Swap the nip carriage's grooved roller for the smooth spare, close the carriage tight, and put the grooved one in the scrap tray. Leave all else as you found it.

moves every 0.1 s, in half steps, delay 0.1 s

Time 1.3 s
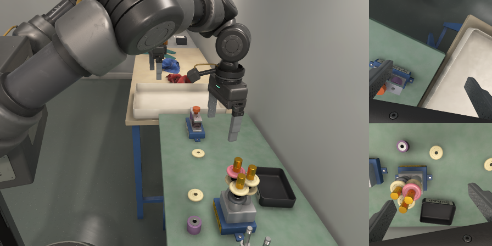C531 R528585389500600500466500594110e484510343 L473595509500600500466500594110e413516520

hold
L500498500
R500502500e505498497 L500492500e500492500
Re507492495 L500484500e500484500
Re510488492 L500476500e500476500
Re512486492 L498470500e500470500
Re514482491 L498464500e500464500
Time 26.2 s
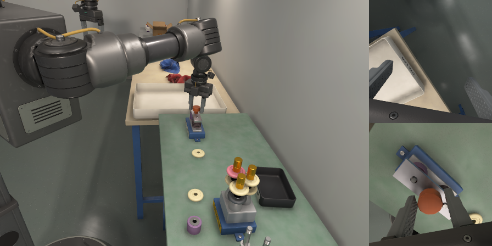C531 R520628492500600500584500445043e515539435 L397573554500600500419500558110e341493528

R500504498500624500500
R500496500500624500500e502498498
R500500498500624500500e500498500
R500498500500624500500e498494502
R500500500500626500500e498498502
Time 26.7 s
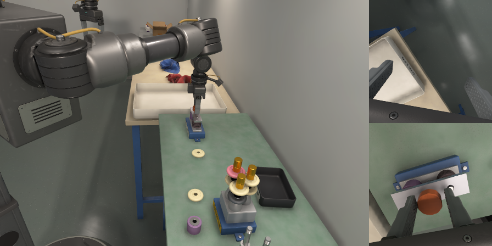C531 R520629492500600500495500400043e515539435 L397573554500600500419500558110e341493528

R500500500500626500500e498498502
R500500500500624500500
R498500500500624500500e498504502
R500500498500626502500e498496502
R500498500500626500500
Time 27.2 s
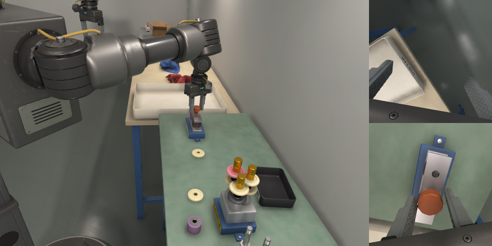C531 R520629492500600500411500454043e515540435 L397573554500600500419500558110e341493528

R500500500500626500500e498500502
R498502500500616500460e500498500
R500498500500580500460
R500498500500540500460
R500500498500514500460
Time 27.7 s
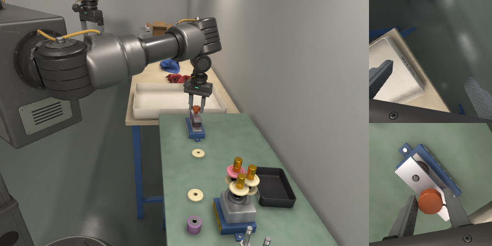C531 R520628493500600500408500539034e515539435 L397573554500600500419500558110e341493528

hold
hold
hold
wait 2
R500500500500452500500
R500500500500406500500
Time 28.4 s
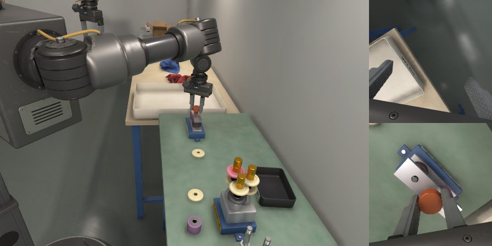C531 R520628493500600500408500540032e515539435 L396573554500600500419500558110e341493528

R500500500500378500500e493472505
R500500500500376500500
R500500498500376500500
R500500498500376500500
R500500498500376500500e498492502
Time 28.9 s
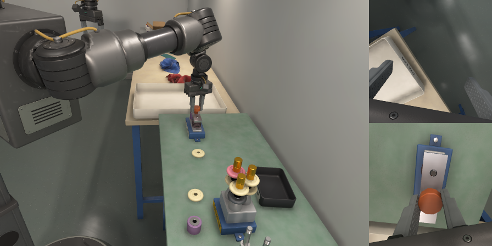C531 R520628493500600500417500445032e513534436 L396573554500600500419500558110e341493528

R500500498500376500500
R500500498500376500500e500500500
R500500498498376500500e500502500
R500500498498376500500e502506498
R500500498500376500500e502504498
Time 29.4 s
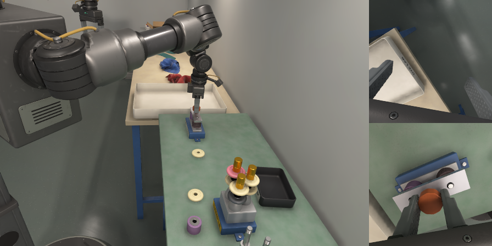C531 R520628493500600500506500400032e513533436 L396573554500600500419500558110e341493528

R500500498500376500500e500500500
R500500498500376500500e498496502
R500500498500376500500e497500504
R500500498500374500500e497500504
R500500498500374500500e500500500
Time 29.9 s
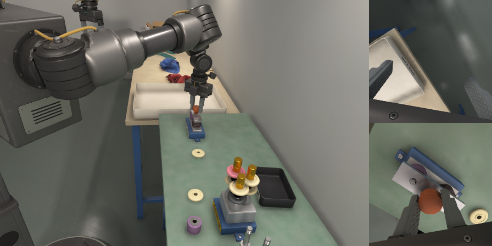C531 R520628493500600500589500454032e513532436 L396573554500600500419500558110e341493528

R500500498500374500500e500502500
R500500498500374500500e500502500
R500500498500374500500e500500500
R500500498500374500500e500500500
R500500498500374500500e502504498
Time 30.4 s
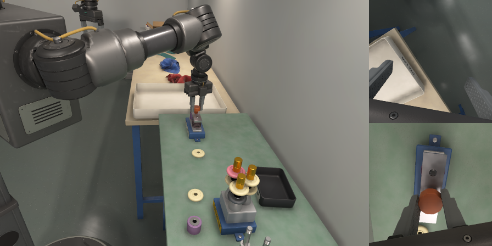C531 R520628493500600500584500554032e513533436 L396573554500600500419500558110e341493528

R500500498500374500500
R500500498500382500512
R500500498500418500500
R500500498500468500500
R500500502500534500500
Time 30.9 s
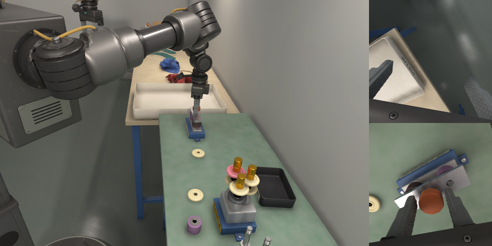C531 R520628492500600500513500599044e512531437 L397573554500600500419500558110e341493528

R500500502500586500500
R500500500500616500500
R500500498500624500500
R500500500500626500500
R500500500500626500500
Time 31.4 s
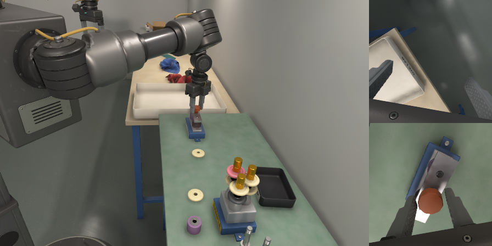C531 R520628492500600500578500562044e514535436 L397573554500600500419500558110e341493528

R500500500500626498500
R500500500500624498500e507514495
R500500500500624500500e500502500
R500498500500624500500e498494502
R498498500500624500500e500498500
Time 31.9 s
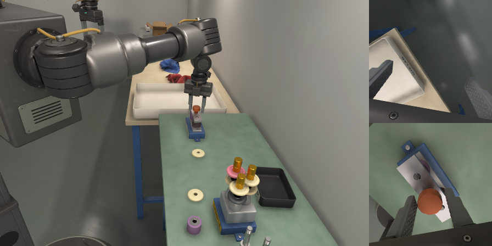C531 R520628493500600500593500464044e515539435 L397573554500600500419500558110e341493528

R498500500500624500500e500498500
R500500500500624500500e502498498
R500502498500626500500e500502500
R500500500500626500500e502500498
R500500500500626500500e500504500
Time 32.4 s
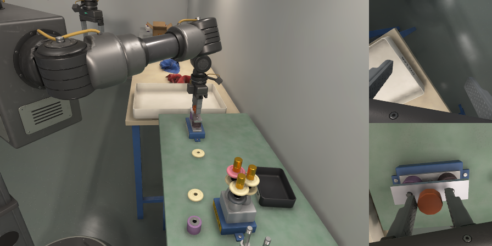C531 R520628492500600500516500401044e515539435 L397573554500600500419500558110e341493528

R500500500500626500500e498504502
R500498500500626500500e495496503
R500498500500624500500
R498500500500624500500e502498498
R500502498500624500500e502496498
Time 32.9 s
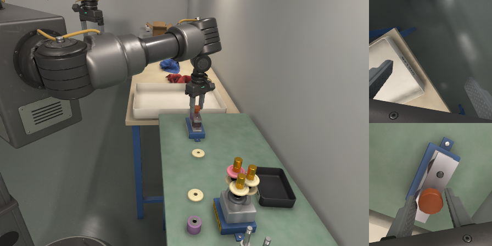C531 R520628493500600500423500437044e515539435 L397573554500600500419500558110e341493528

R500500500500626500500e502496500
R500498500500626500500e502500498
R500500500500618500460e502502498
R500500500500582500460
R500498500500540500460
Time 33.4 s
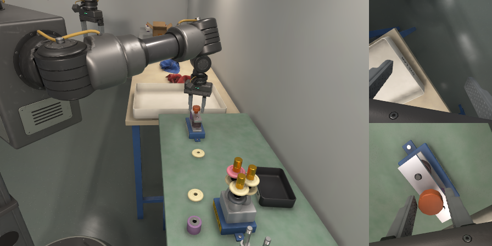C531 R520628492500600500405500532043e515539435 L396573554500600500419500558110e341494528

R500500498500512500465
hold
hold
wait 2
R500500498500454500500
R500500498500408500500
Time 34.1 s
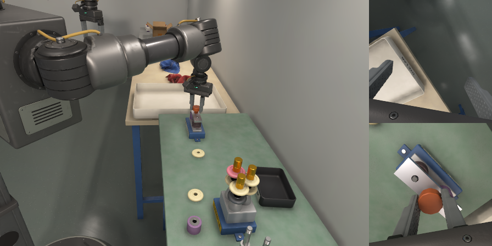C531 R520628493500600500409500541032e515540435 L396573554500600500419500558110e341494528

R500500498500380500500e493470505
R500500498500376500500
R500498498500374500500
R500498498498374500500
R500498498498376500500e493484505
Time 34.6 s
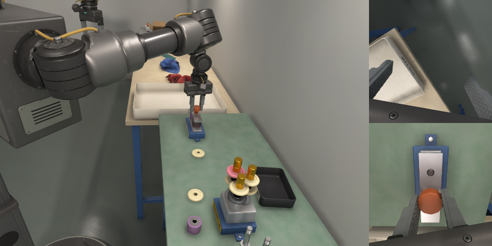C531 R520628493500600501411500455032e514534436 L396573554500600500419500558110e341493528

R500498498500376500500e497498504
R500498498500376500500e500504502
R500498498500376500500e500500500
R500496498500376500500e497500504
R500496498498376500500e498498502
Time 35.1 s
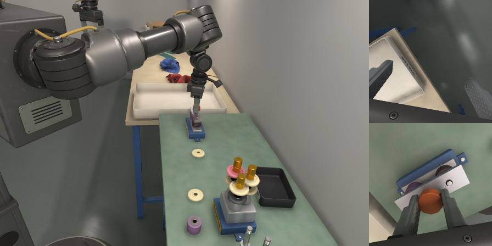C531 R520628493500600500493500400032e513533436 L397573554500600500419500558110e341493528

R500496498500378500500e497500504
R500496498500378500500
R500496498500378498500e498492502
R500496498500376498500e500500500
R500494498500376500500e502504498
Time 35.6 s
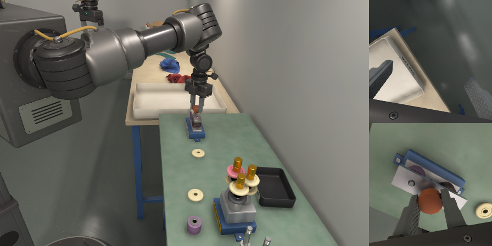C531 R520628493500600500582500443032e513532436 L397573554500600500419500558110e341493528

R500494500500374500500e500500500
R500494500500376500500e500500500
R500494500500376498500
R500494500500376500500e498490500
R500494500500376500500e500494498
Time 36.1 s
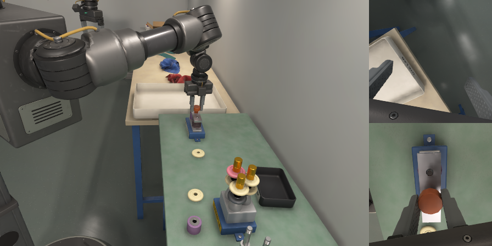C531 R520628493500600500591500541032e513532436 L397573554500600500419500558110e341493528

R500492500500378500500
R500494498500386500500
R498500498500422500500
hold
R500502500500492500500
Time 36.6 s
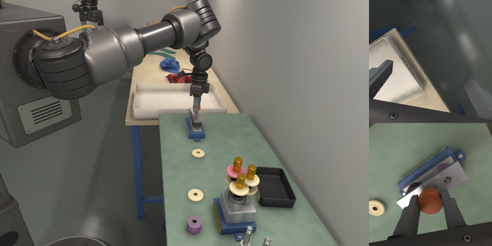C531 R520627492500600500522500598032e512529437 L396573554500600500419500558110e341493528

R500500500
hold
R498490500500502500500
R498476500
R491472506500508500500
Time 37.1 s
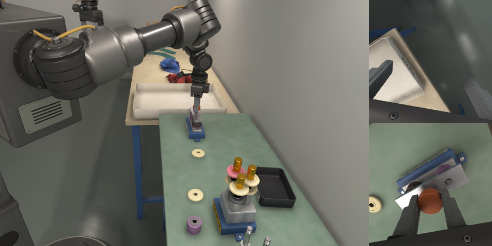C531 R520627493500600500518500598032e511529437 L397573554500600500419500558110e341493528

R474480515500516500500
R454500525500524500500
R437522536500532500500
R430542541500538500500
R428552542500540500500
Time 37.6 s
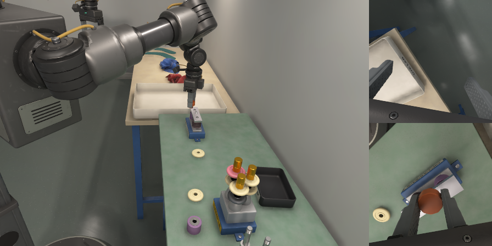C531 R512625497500600500533500594032e508528440 L397573553500600500419500558110e341493528

R433560537500540500500
R438566534500542500500
R449574528502540500500
R463578523502538500500
R477572514502530500500
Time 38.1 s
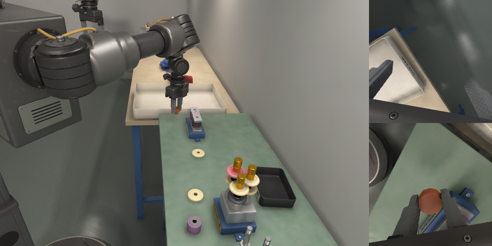C531 R497640506500600499563500578032e498543450 L396573554500600500419500558110e341493528

R491552506
R498530502
hold
hold
hold
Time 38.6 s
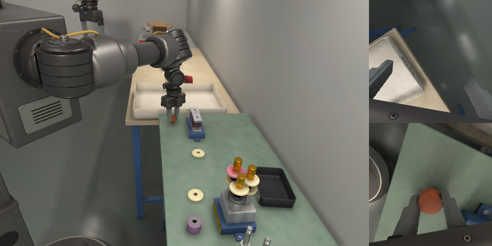C531 R494651508500600500573500569032e494552453 L397573554500600500419500558110e341493528

hold
R500500500500500500524
hold
hold
hold
hold
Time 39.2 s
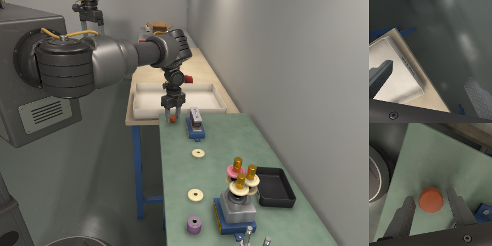C531 R494651508500600500573500569056e494552453 L397573554500600500419500558110e341493528

hold
R500496500
R500478500
R500454498500504500500
R505430497500514500500
R512416492500526500500
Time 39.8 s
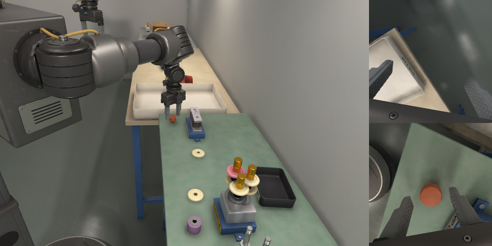C531 R494645508500600500574500568056e495549452 L397573554500600500419500558110e341493528

R526414483498536500500
R545422472498540500500
R561438464500542500500
R572454458500542500500
R579474453500542500500
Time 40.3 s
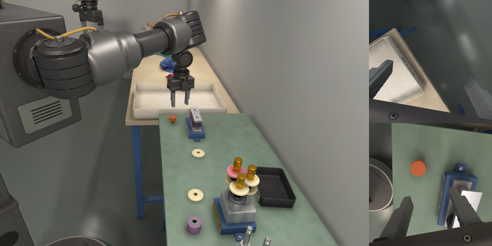C531 R503627502500600500591499542056e504537445 L396573554500600500419500558110e341493528

R581488454500542502500
R568502459500536502500
R551510470498528500500
R526510485
R509506494500506500500
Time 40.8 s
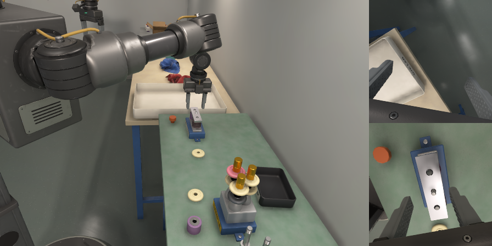C531 R519626493500600500599500514056e514537435 L397573553500600500419500558110e341493528

hold
hold
hold
hold
hold
R500500502
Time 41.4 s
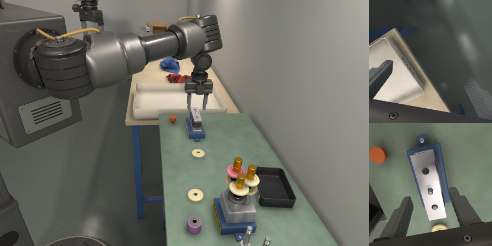C531 R520627492500600500599500512056e515537435 L397573554500600500419500558110e341493528

hold
hold
hold
R500514500
R500530500
R500538498
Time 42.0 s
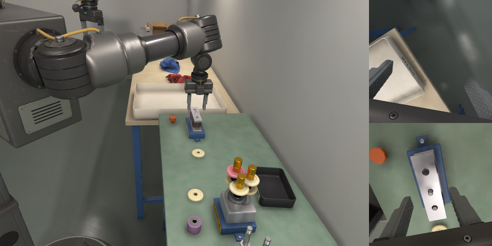C531 R520627493500600500599500512056e515538435 L397573554500600500419500558110e341493528

R500534498
R500522500
hold
hold
R500498498500500500460
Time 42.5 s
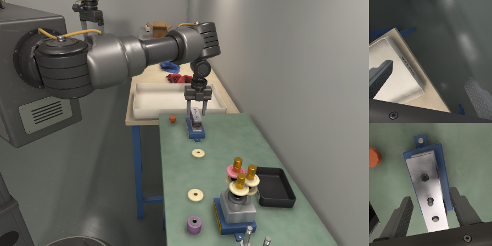C531 R520634493500600500599500513056e514542436 L397573554500600500419500558110e341493528

R500498498500500500460
R500500500500500500460
R500500500500500500460
R500500500500500500465
hold
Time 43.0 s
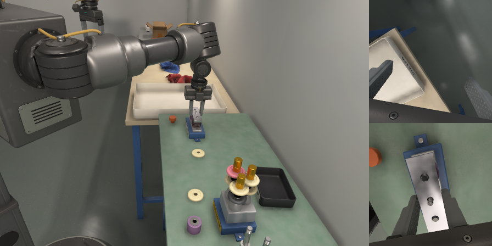C531 R520634493500600500599500513034e514542436 L397573554500600500419500558110e341493528

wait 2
R500478500
R498458498
R495448495
R487456483
R472476459e523468468
R454500435e534476452
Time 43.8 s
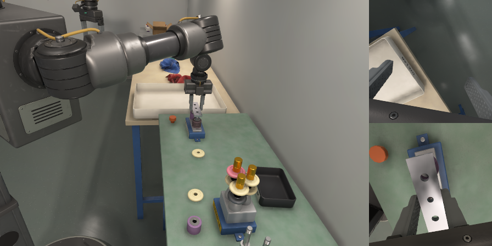C531 R519626491500600500599500513034e516537433 L397573554500600500419500558110e341493528

R442528416
R438548414500500500500
R443570421
R451586433
R465596452
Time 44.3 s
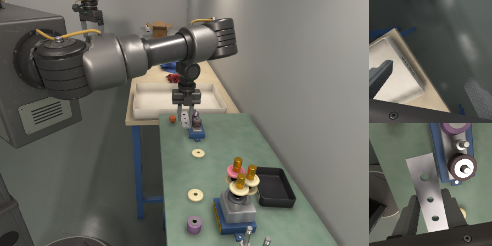C531 R506633474501600500599499512034e524538422 L397573553500600500419500558110e341493528

R478594469
R489574485
R495548495
R500522500
hold
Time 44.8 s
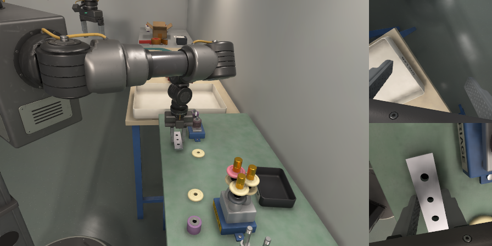C531 R501653466500600500599500513034e525552421 L397573554500600500419500558110e341493528

R500500500
hold
hold
R500500500500500500522
hold
hold
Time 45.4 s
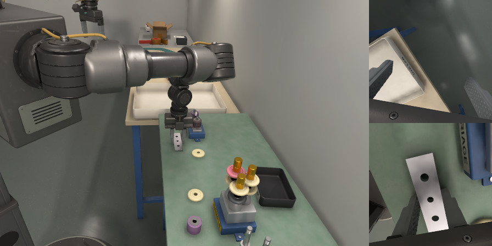C531 R501654467500600500599500513034e525552421 L397573554500600500419500558110e341493528

hold
hold
hold
R500488500500500500507
R500468500
R505438505
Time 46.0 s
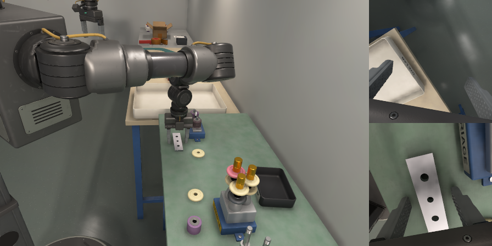C531 R501653467500600500599500513063e525552421 L397573554500600500419500558110e341493528

R514412511
R529402526
R546406542
R564424556
R574444566
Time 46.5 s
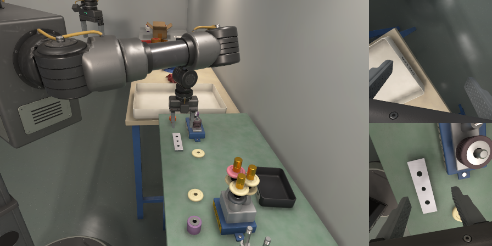C531 R506634471500600500599500512063e526540419 L396573553500600500419500558110e341493528

R569468561
R553488548
R533500529
hold
hold
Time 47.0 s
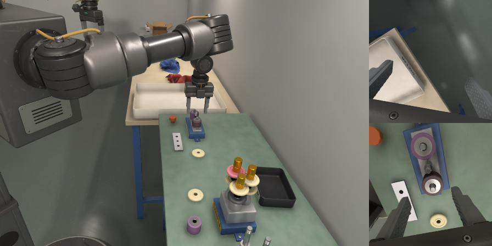C531 R520626484500600500599500512063e521536427 L397573554500600500419500558110e341493528

hold
hold
R500516500
R500532500
R500552500
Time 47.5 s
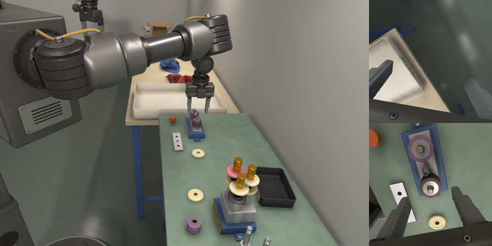C531 R521627484500600500599500512063e521536427 L397573554500600500419500558110e341493528

R500558500
R500554498
R500540500
R500524500
hold
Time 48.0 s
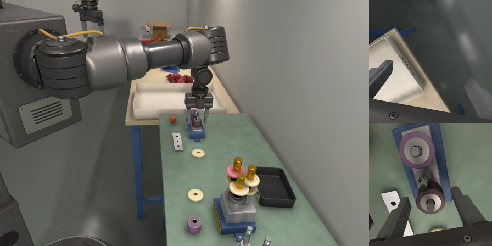C531 R521639484500600500599500512063e520544429 L397573554500600500419500558110e341493528

hold
R500498500500500500460
R500498500500500500460
R500500500500500500460
R500500500500500500460
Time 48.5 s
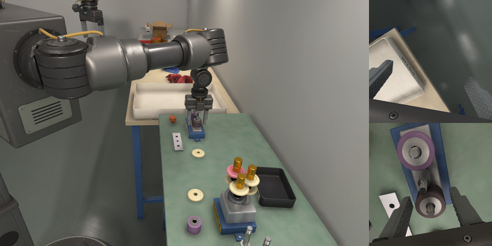C531 R521641484500600500599500512050e520545429 L397573554500600500419500558110e341493528

R500500498500500500490
R500500498500500500490
R500500500500500500490
R500500500
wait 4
R500478500
R500456500
R500432500
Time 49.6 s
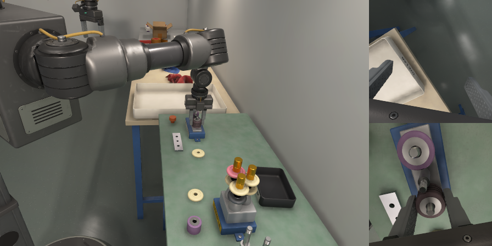C531 R521640484500600500599500513040e520544429 L397573554500600500419500558110e341493528

R501428496
R509442486500498500500
R523466470500496500500
R545490442500492500500
R562500419500490500500
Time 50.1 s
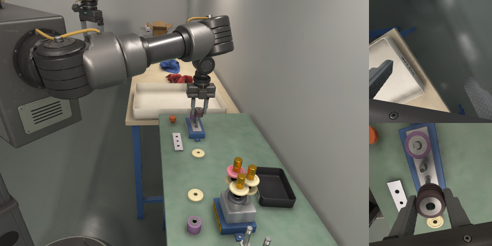C531 R523626482500600500599500514040e522536424 L396573554500600500419500558110e341493528

R573506405500488502500
R574506401500486502500
R574508401500486500500e535492411
R574508401500486500500
R574508401498486500500
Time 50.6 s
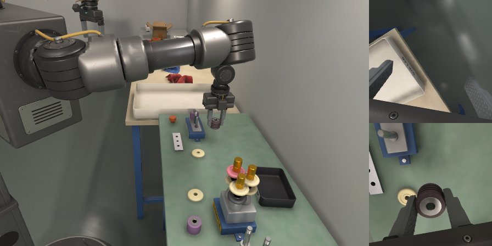C531 R539628460500600500597500524040e532535404 L397573553500600500419500558110e341493528

R574510401498486500500
R576512401500486500500
R576512401500486500500
R573510403500486498500
R573510403500486498500
